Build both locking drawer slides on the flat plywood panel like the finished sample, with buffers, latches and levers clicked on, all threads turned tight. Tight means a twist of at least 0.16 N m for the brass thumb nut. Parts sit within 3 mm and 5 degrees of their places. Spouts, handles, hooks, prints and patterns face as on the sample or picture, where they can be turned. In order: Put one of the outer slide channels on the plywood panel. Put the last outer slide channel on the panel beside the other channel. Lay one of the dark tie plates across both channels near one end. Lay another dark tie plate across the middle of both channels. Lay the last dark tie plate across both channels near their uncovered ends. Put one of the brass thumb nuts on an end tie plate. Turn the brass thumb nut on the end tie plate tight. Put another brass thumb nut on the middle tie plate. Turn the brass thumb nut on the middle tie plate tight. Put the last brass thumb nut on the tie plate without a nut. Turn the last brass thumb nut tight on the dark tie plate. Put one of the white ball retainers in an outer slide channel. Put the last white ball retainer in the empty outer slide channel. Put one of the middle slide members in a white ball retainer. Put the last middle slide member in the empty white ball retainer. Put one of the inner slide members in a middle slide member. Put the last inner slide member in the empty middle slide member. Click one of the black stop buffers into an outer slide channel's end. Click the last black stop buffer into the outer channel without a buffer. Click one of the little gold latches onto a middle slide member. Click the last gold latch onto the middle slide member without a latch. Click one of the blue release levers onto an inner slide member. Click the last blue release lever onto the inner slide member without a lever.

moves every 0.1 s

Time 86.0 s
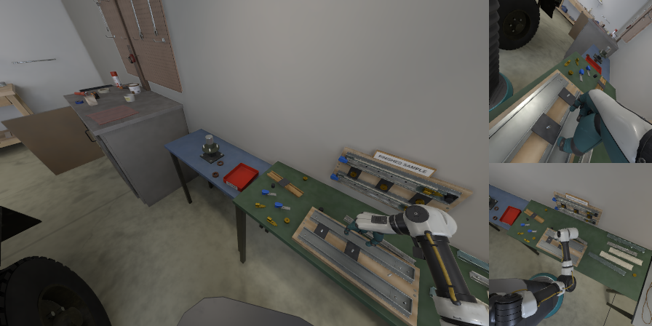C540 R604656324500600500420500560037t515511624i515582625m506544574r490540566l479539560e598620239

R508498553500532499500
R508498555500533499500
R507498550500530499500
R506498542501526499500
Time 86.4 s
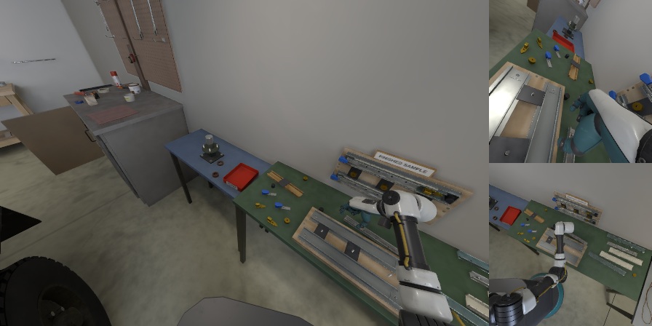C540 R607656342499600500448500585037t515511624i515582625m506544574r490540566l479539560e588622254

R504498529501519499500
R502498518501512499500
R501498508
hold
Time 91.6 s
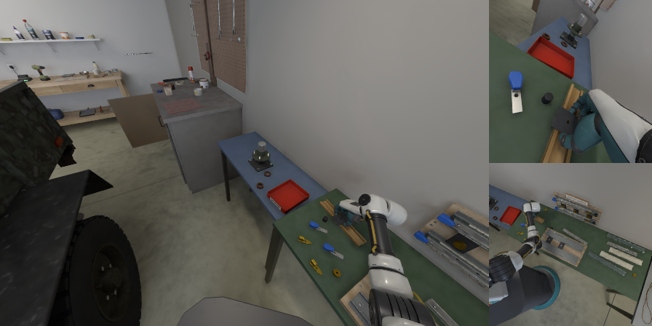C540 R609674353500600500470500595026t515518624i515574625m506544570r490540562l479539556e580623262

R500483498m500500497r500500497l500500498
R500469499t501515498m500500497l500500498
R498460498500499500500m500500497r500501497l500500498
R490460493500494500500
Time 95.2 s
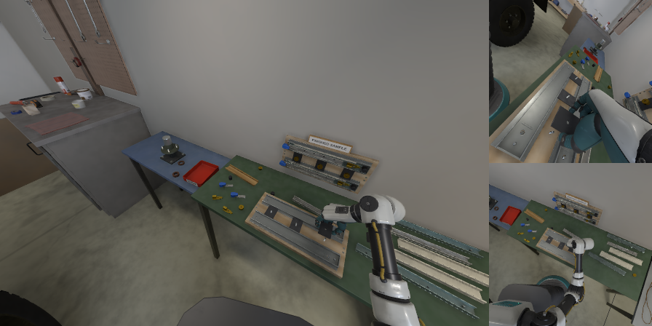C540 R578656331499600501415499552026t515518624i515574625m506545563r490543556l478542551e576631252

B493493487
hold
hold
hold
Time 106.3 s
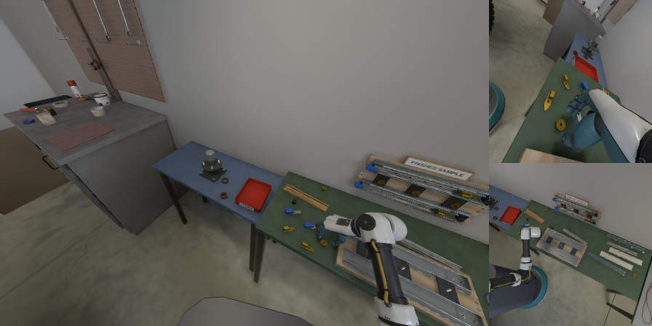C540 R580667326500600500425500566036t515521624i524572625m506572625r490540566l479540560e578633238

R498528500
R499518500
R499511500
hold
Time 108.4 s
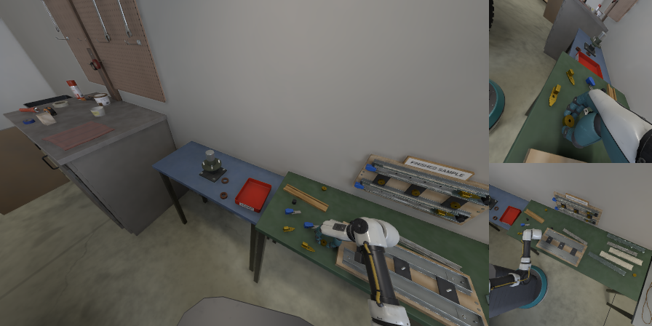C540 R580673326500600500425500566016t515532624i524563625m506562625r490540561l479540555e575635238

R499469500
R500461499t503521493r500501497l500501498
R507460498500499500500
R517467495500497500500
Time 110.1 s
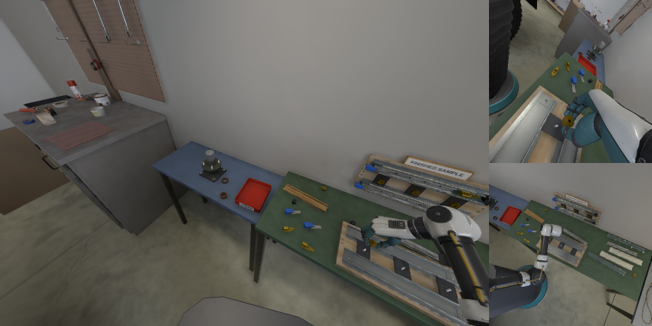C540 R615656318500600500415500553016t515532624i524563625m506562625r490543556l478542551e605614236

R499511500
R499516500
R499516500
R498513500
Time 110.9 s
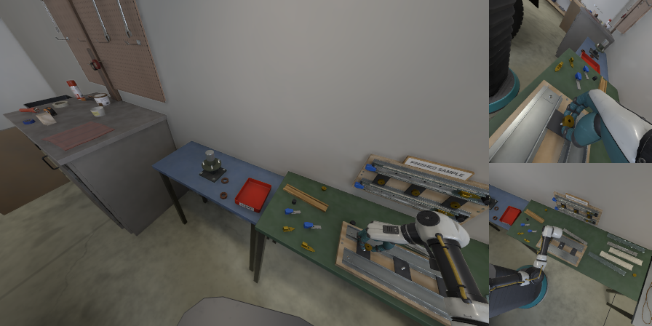C540 R615664318500600500415500552016t515532624i524563625m506562625r490543556l478542551e601617237

hold
hold
hold
R498499500499500500500
R498500500
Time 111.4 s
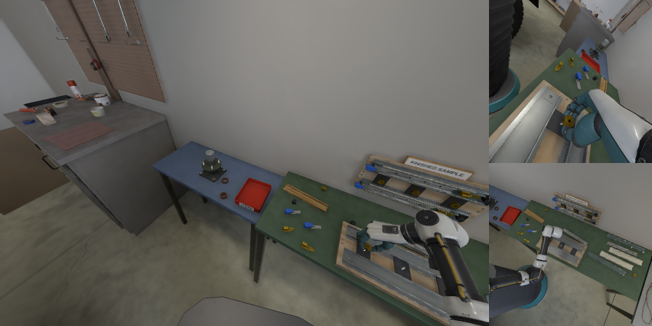C540 R615665318500600499415500552016t515532624i524563625m506562625r490543556l478542551e601617238

R498502500
R499504499
R499506499
R499505499
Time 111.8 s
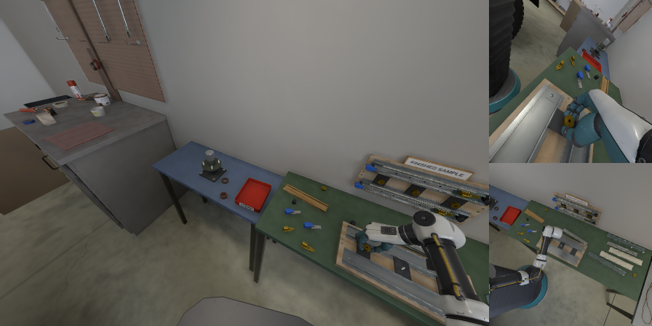C540 R615667318500600499415500552016t515532624i524563625m506562625r490543556l478542551e600618239

R499503500
R499501500
hold
R498499500
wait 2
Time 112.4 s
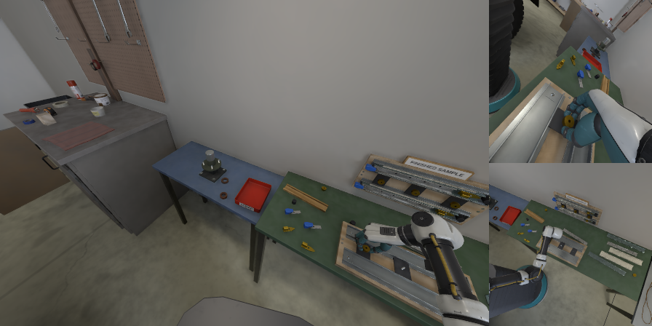C540 R615668318500600499415500552017t515531624i524562625m506562625r490543556l478542551e600618239

Rt502517495i498491498m500492497
Rt501506498i499497499m500497499
Rt500499500i500501500m500501500
Rt500497500i500503500m500503500
Rt500496500i500505500m500505500
Rt500486500i500516500m500516500r500498504l501498502
Ri500513500r500499503l500499503
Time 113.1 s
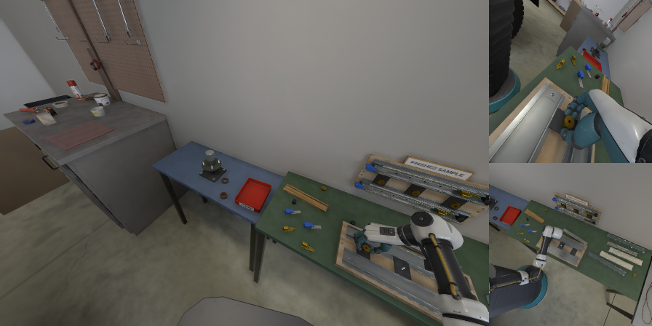C540 R615668318500600499415500552024t515527624i524566625m506566625r490543556l478542551e600618239

Rt500491500i500509500m500510500r500498507l501498506
Rm500502500r500500504
Rl500500503
Rr500500502l500500502
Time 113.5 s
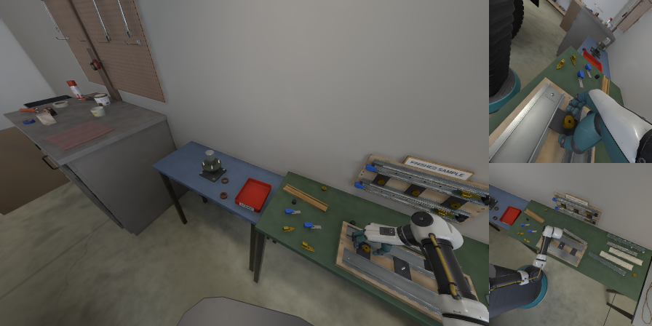C540 R615668318500600499415500552047t515516624i524578625m506577625r490541563l478540557e600618239

R494497502t500501500r500500502
R487496504
R481497500r500500502l501500501
R480498495
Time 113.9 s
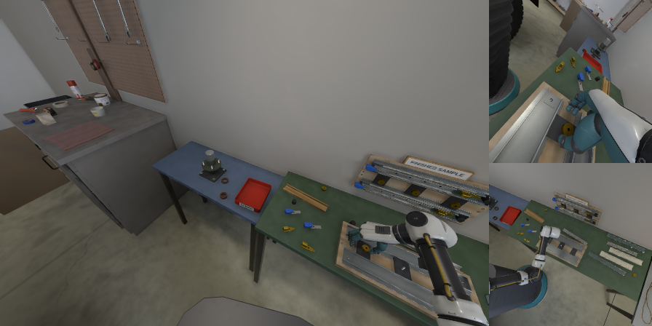C540 R611668318500600499415501552049t514514625i524578625m506577625r490541565l478539559e598620238

R479499498r500499501
R480498506r500499501
R485499515t500505500
R495498521t499506499
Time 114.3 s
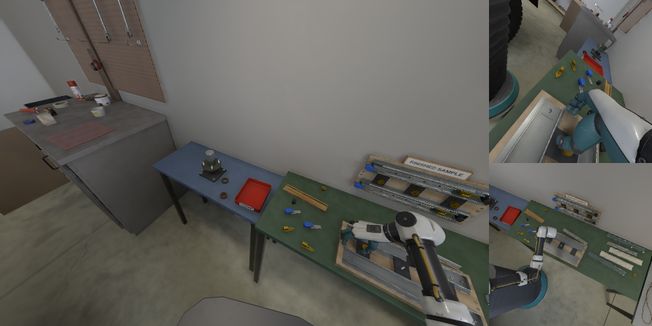C540 R605668321500600499415500552048t520514625i524578625m506577625r490540566l479539559e595622239

R506499520t497506499
R515499515t493503499
R521500504t492498500
R521500493t493494501
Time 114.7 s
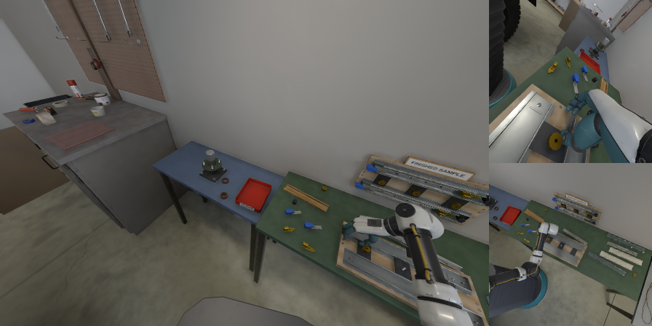C540 R610668325500600499415500552039t513524623i524578625m506577625r490540566l479539559e595621246

R515499483t496492501
R504499478t500491501
R492497480t502494500
R483498486t504497500
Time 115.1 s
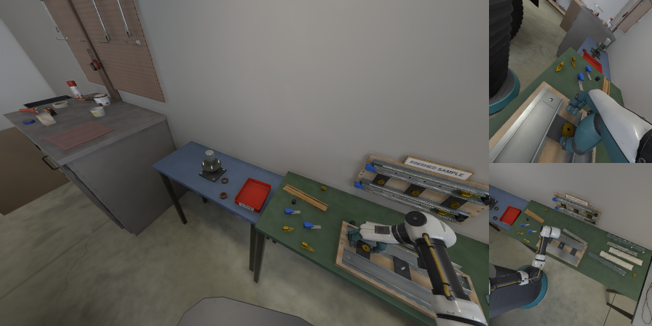C540 R610668318500600499415501552049t511513624i524578625m506577625r490540566l479539559e598620239

R479498498t504500500
R480499507t503501500
R487499516t502504500
R496498521t500505500
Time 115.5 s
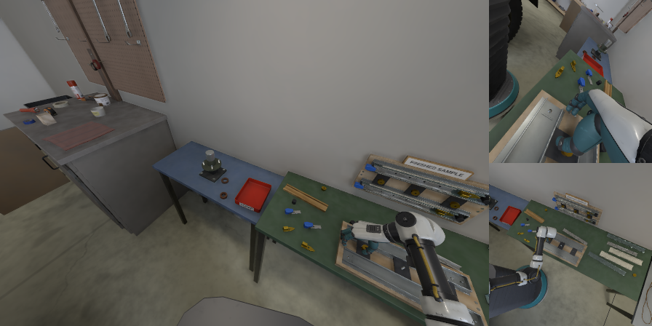C540 R605668321500600499415500552051t520511624i524578625m506577625r490540566l479539559e595622239

R506498520t497506500
R515499515t491505500
R522500504t489500500
R522500494t490495501
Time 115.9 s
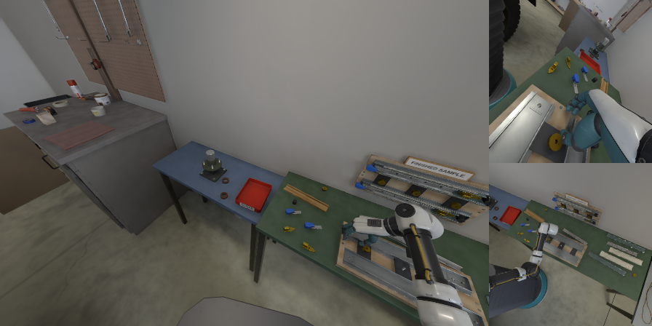C540 R609668325500600499415500552038t516524624i524578625m506577625r490540566l479539559e595621246

R516500483t494492501
R505499478t499491501
R492498480t501494500
R483497486t504496500
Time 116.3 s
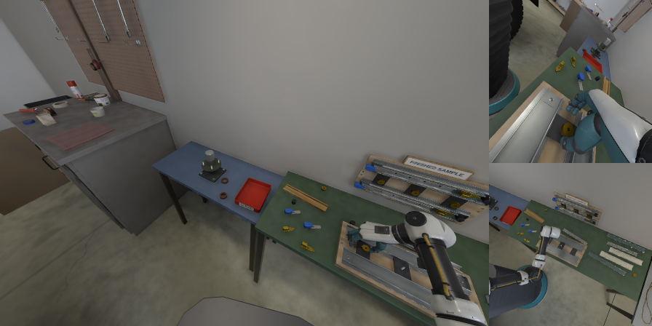C540 R610668318500600499415501552050t510513624i524578625m506577625r490540566l479539559e597620239

R479498497t504499500
R480498507t504502500
R486499516t503505500
R496499521t501506500
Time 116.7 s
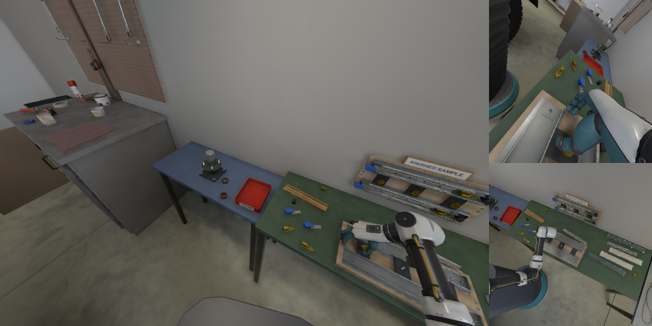C540 R605668321500600499415500552051t520511625i524578625m506577625r490540566l479539559e595622239

R507499520t498507499
R516499515t492505499
R522499505t490500500
R522500494t490494501
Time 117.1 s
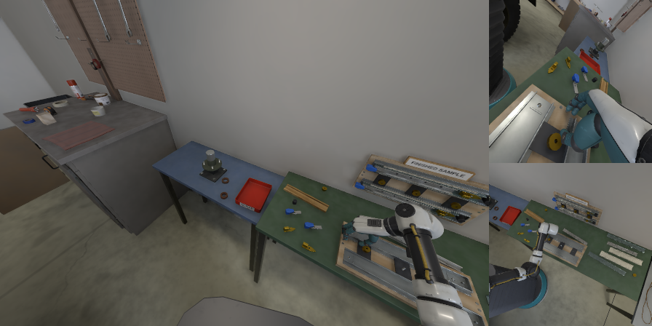C540 R610668325500600499415500552038t515524623i524578625m506577625r490540566l479539559e595621246

R515500483t494491501
R506499478t498490501
R499498484t501493500
Rt503496500
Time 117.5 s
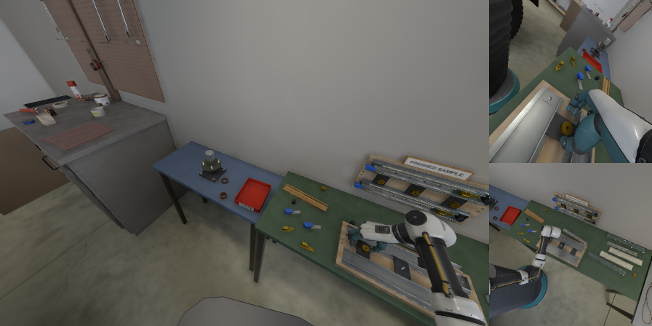C540 R612668319500600499415500552049t511514624i524578625m506577625r490540566l479539559e598620240

R498498499t504501500
hold
Rt503503500
Rt502503500
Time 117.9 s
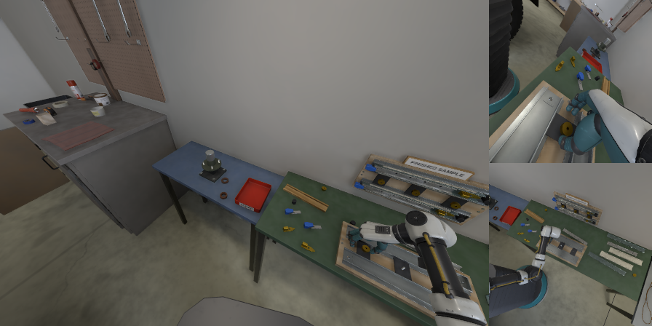C540 R612668319500600499415500552048t514514624i524578625m506577625r490540566l479539559e598620239

hold
R500498500t501503500
hold
Rt501503500
hold
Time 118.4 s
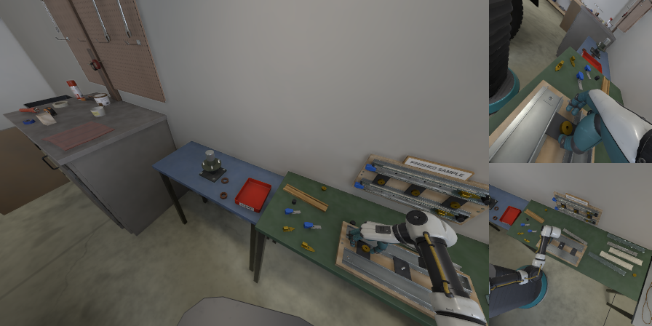C540 R613668319500600499415500552047t515516624i524578625m506577625r490540566l479539559e598619240

hold
R491499495
R484499493
R479499497
R480498506t501504500
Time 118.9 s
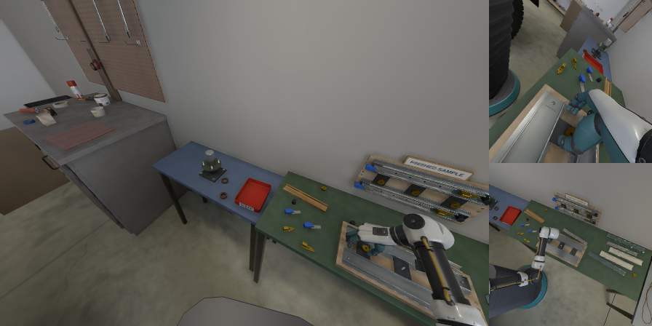C540 R608668318500600499415501552049t516514625i524578625m506577625r490540566l479539559e597621237

R485498515t500506500
R494498521
R506498520t496505500
R516499515t494501500
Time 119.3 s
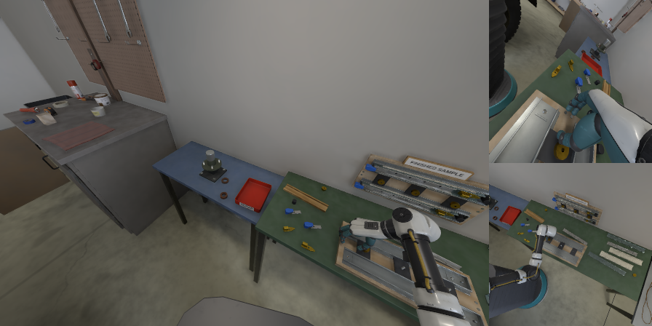C540 R606668324500600499415500552041t520522624i524578625m506577625r490540566l479539559e594622244

R522500503t493498500
R521500493t494494500
R513499483t497492500
R503498478t500491500
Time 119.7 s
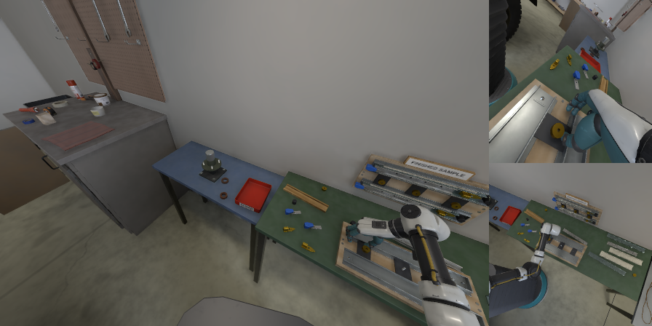C540 R612669323500600499415500552043t512520624i524578625m506577625r490540566l479539559e596620244

R492498480t501494500
R483498486t504496500
R480498497t504499500
R480498507t503501500
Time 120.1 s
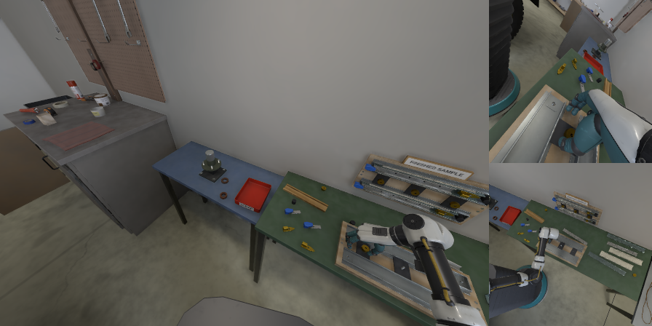C540 R609668318500600499415501552050t513512624i524578625m506577625r490540566l479539559e597621237

R487499516t502504500
R496498521t500505500
R506498520t497507500
R515498516t491506500
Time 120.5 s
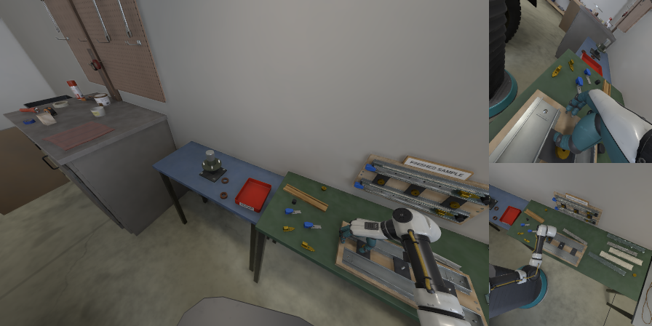C540 R605668323500600499415500552048t525514624i524578625m506577625r490540566l479539559e594623244

R522499505
R523500494t488494501
R515501483t492491501
R507500478t496490501
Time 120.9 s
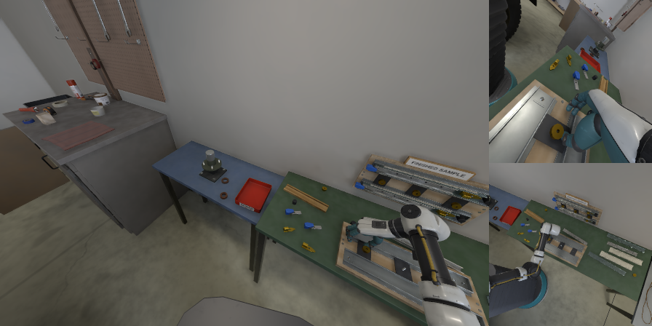C540 R612668323500600499415500552043t510520624i524578625m506577625r490540566l479539559e596620244

R505498480t500493500
R507498487t503497500
R506499494t505501500
R503499498
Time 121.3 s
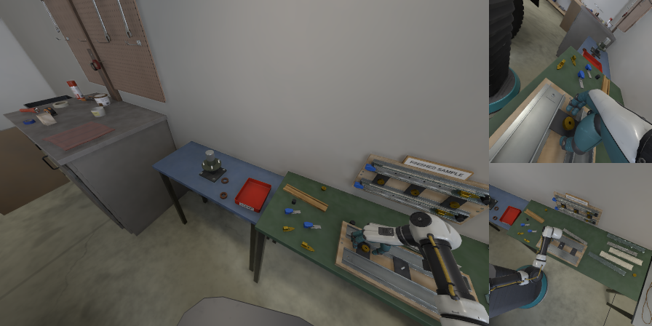C540 R615669318500600499415500552048t512514624i524578625m506577625r490540566l479539559e599618239

Rt503502500
hold
hold
Rt500505500i500495500m500495500
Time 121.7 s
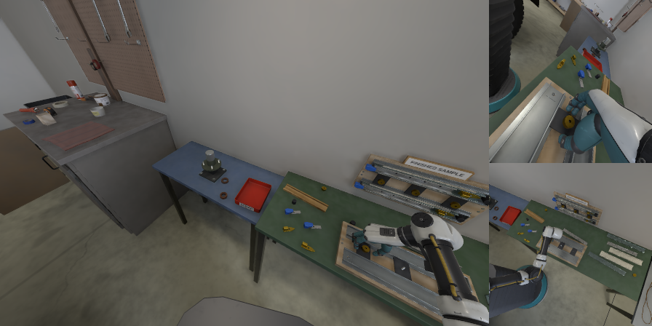C540 R615669317500600499415500552047t515516624i524578625m506577625r490540566l479539559e600618239

hold
Rt500505500i500495500m500495500
Rt500504500i500495500m500495500
Rt500504500i500495500m500495500
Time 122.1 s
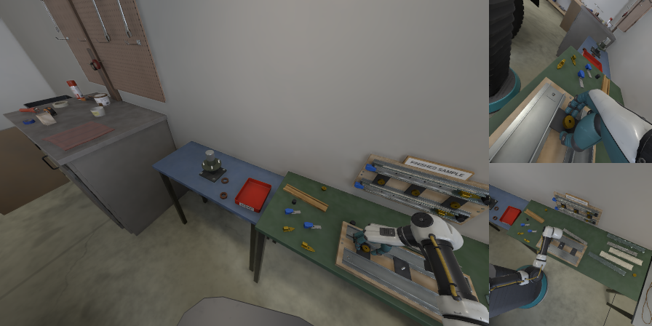C540 R615669318500600499415500552036t515521624i524572625m506571625r490540566l479539559e600618239

Rt500504500i500495500m500495500
Rt500504500i500495500m500495500
Rt500505500i500495500m500495500
Rt500505500i500495500m500495500
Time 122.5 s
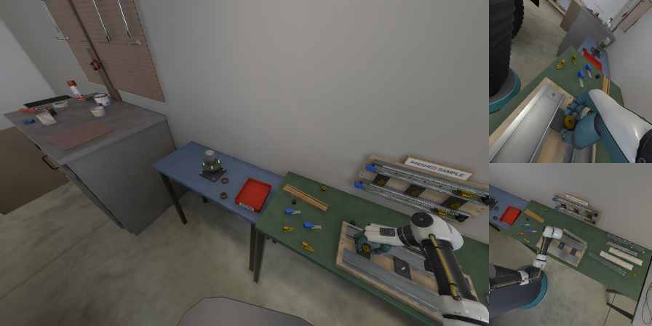C540 R615669318500600499415500552023t515527625i524565625m506564625r490540566l479539559e600618239

Rt500505500i500495500m500495500
Rt500505500i500497500m500499500
Rt500504499i499497499m500497499
Rt501515495i498493497m500493496r500500498l500500498
Rt503524490i498487495m499488494r500500497
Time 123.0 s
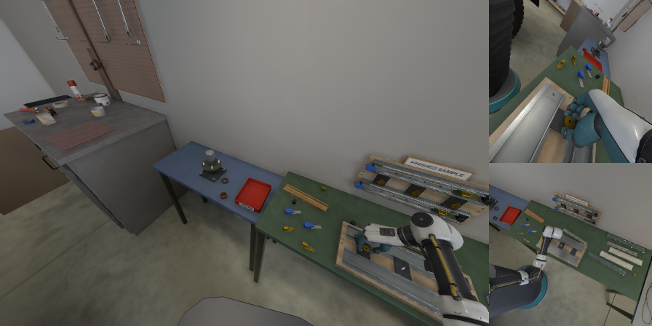C540 R615669318500600499415500552017t515530624i524563625m506562625r490540565l479539558e600618239

R499498500500504500500t503527489i498485495m499486494l501500497
R499498500500512500500r500500497
R499498500501523499500r500500497l501501498
R499498500500534499500l500500498
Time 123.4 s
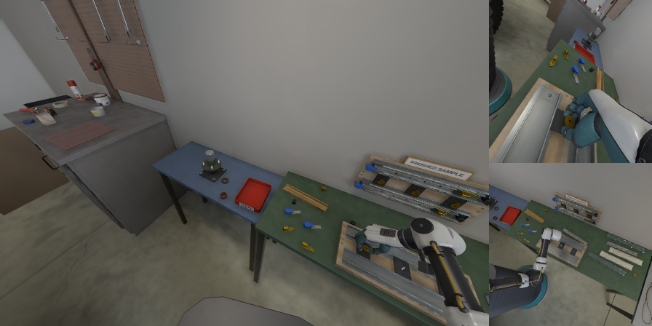C540 R615669318500600499427501569015t515531624i525562625m506561625r490540562l479540556e601618234

R499498500500541499500r500500497l500500498
R499498500500544500500
R499498500501544500500r500501497l500501498
R499498500501544500500
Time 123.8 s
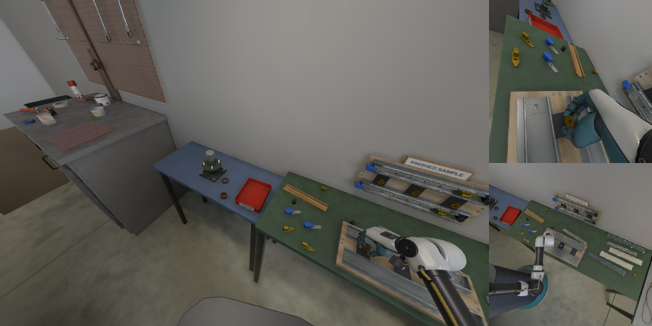C540 R615669318500600499476501597015t515532624i525562625m506561625r490540559l478540553e600620220

R499498500500544500500
R499498501500545499500r500501498l500501498
R499498501500542499500
R499498501500538499500
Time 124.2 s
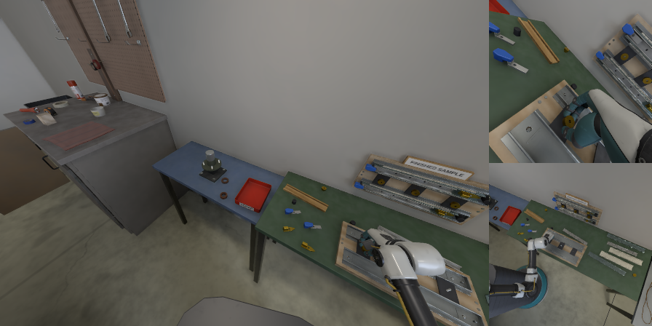C540 R615669318500600500533500594015t515531624i525561625m506561625r490541557l478541551e588629217

R499498501500531500500r500501499
R499498501499523500500
R500498500499515499500
R500498500499507499500
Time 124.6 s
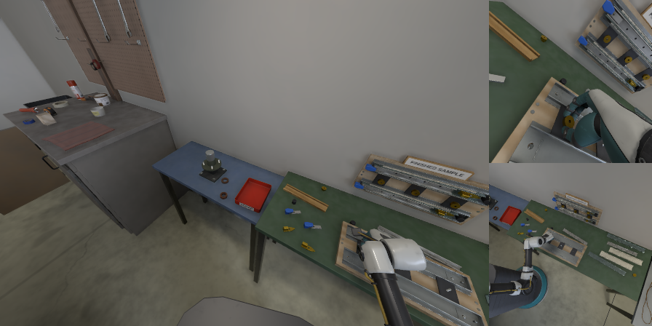C540 R615669318500600500558500581015t515531624i525561625m506561625r490542556l478542551e579634222

hold
hold
R500498500500508500500
R500498501500518500500
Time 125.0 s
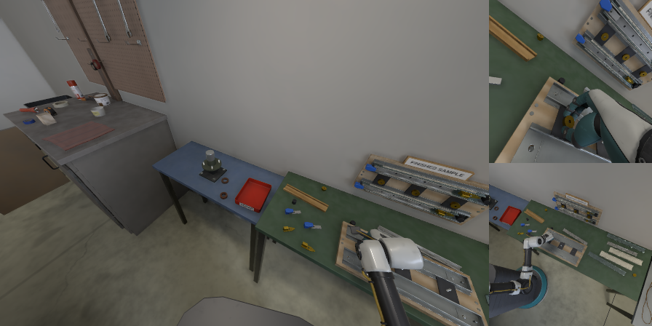C540 R615669318500600500564500577015t516531624i525561625m506561625r490542556l478542551e577635223

R499498501500529500500
R499498501500536500500
R499498501500538500500
R499498500499534499500
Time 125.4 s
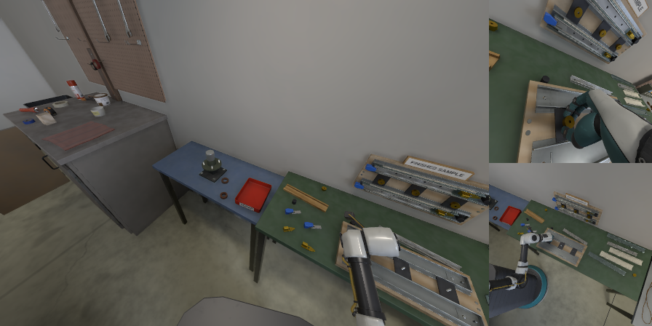C540 R615669318500600500591500540015t515531624i525561625m506561625r490542556l478542551e567638232

R500498500499526499500
R500498500499519500500
R500498500500511500500
hold
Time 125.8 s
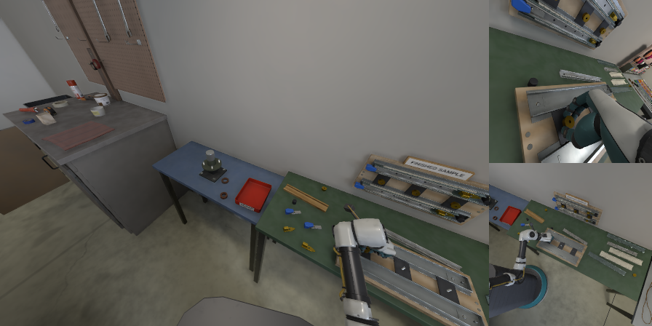C540 R616669318500600500598500519015t515531624i525561625m506561625r490542556l478542551e563638239

hold
hold
R499498500500506500500t503531487i496484494m500486493r499501500
R499498500500513500500t503532486i496484493
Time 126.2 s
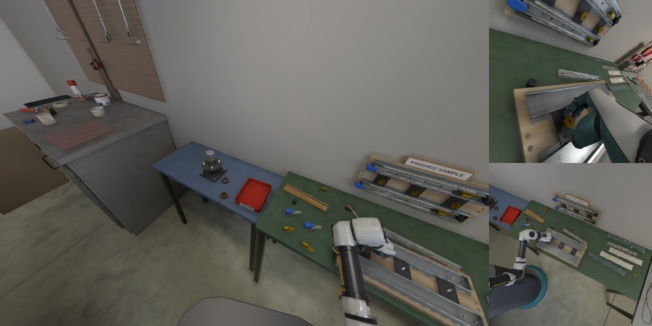C540 R616669318500600500599500514015t515531624i524561625m506561625r490542556l478542551e562638240

R500498500500521500500i496483493m500485493
R500498500500526500500
R499498500500528500500t503533486
R499498500499525500500
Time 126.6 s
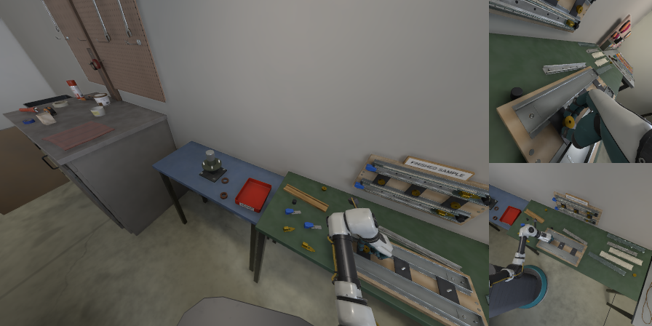C540 R616669318500600500599500484015t515531624i524561625m507561625r489543556l478542551e561637248

R499498500499520500500
R499498500500514500500
R499498500500508500500
hold
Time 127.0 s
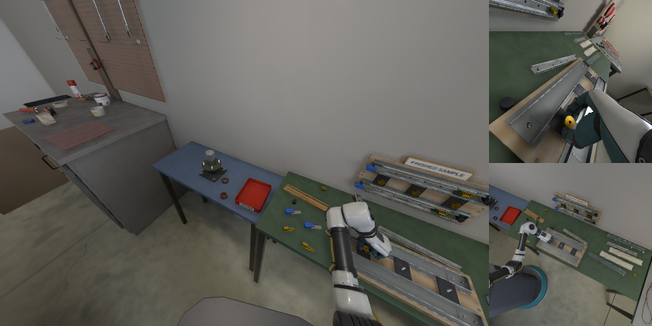C540 R616669318500600500593500464015t513531624i524561625m507561625r489543556l478542551e560635254

hold
Rt504526490i498488495m499488494
Rt501509498i499496499m500496499
Rt500499500i500501500m500501500
Rt500497500i500503500m500503500
Rt500495500i500505500m500505500
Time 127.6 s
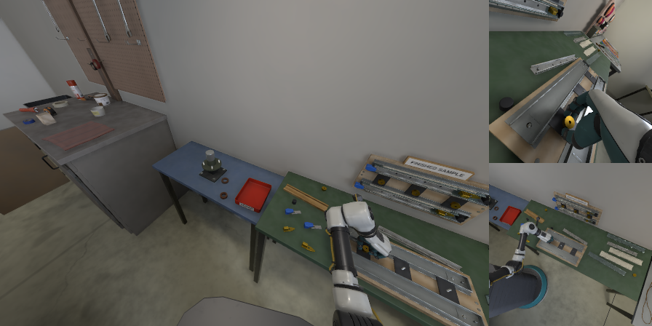C540 R616669318500600499593500463021t513528624i524563625m507564625r489543556l478542551e560634254

Rt501490500i500512500m500512500r500498503l501499504
R499498499t501492500i500510500r500498506l500499503
Rt501495500i500506500m499506500r500499504l501498506
Rt501499500r500500502l500499503
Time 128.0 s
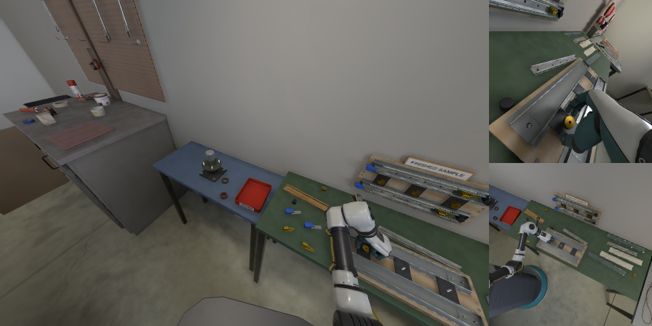C540 R616669318500600499593500464039t514520624i524573625m506574626r490541561l478540556e560634254

Rt501501500r500500502l500500503
R499498500500498500500m500499500l500500502
R499498500500491500500r500500502
R499498499500481500500r500500502
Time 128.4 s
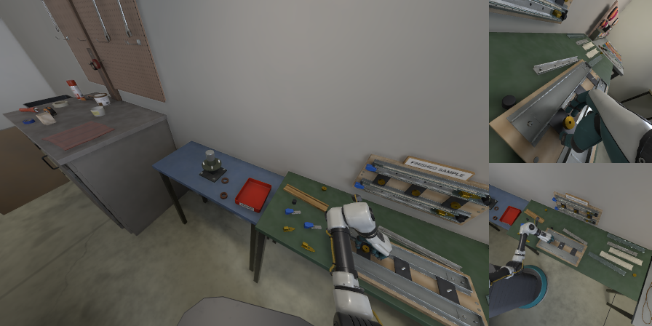C540 R616669318500600499595500468037t515521624i524573625m506573626r490541563l478540558e560635253

R499499499500468500500r500500502l501500501
R499499499501457500500r500500502l501500501
R499498499501451500500
R499498499501448500500
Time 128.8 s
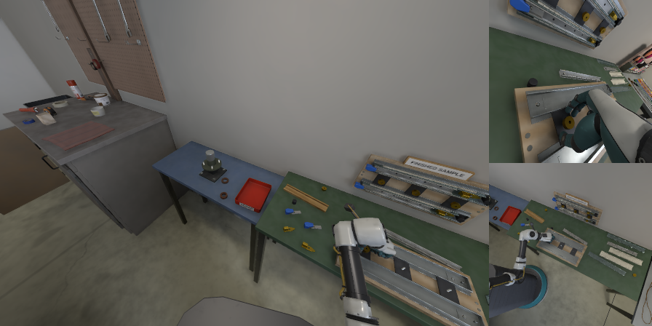C540 R616669318500600499596501527037t515521624i524573625m506573626r490541565l479539559e563638240

R499498499500448500500r500499501
R499498500500447500500i500501500
R499498500501448500500
R499498500501448501500
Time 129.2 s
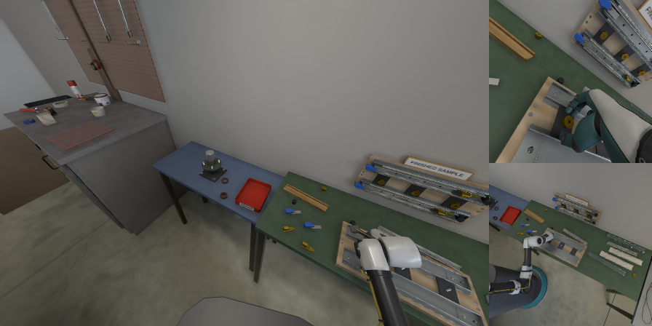C540 R616669318501600499556500583036t515521624i524573625m506573625r490540566l479539559e577635224

R499499500500448501500
R499499500500449501500m500501500
R499499500500450501500
R500499500500450501500
